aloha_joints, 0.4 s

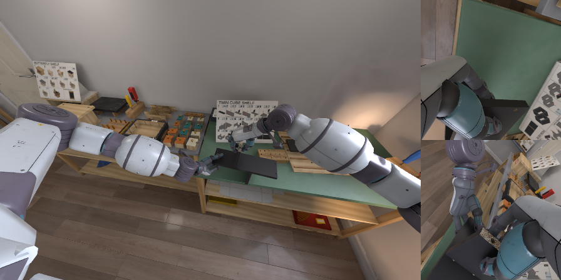R joints 66 44 -61 112 78 -62 -33, 609 -48 239, 20 1 -98, 6 100 2, 14, tips 22 38 153, 36 73 155, 5 72 155. L joints 89 46 -123 116 -9 -32 -88, 619 42 124, 73 -68 -1, 1 0 100, 9, tips 21 -38 154, 29 -67 154, 6 -68 153. Torso joints 552. Base. Camera 131 14 754, 70 12 -71, 17 -99 0
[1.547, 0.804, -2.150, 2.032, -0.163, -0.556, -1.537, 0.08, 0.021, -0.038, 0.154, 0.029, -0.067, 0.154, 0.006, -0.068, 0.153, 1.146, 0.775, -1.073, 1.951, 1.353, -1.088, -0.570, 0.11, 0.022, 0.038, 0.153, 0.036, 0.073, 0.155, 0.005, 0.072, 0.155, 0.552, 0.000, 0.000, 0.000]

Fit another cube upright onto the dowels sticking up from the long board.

[1.545, 0.804, -2.150, 2.032, -0.165, -0.556, -1.537, 0.00, 0.022, -0.056, 0.149, 0.029, -0.055, 0.149, 0.007, -0.062, 0.151, 1.145, 0.775, -1.073, 1.951, 1.354, -1.087, -0.571, 0.34, 0.021, 0.025, 0.152, 0.033, 0.089, 0.154, 0.006, 0.089, 0.154, 0.552, 0.000, 0.000, 0.000]
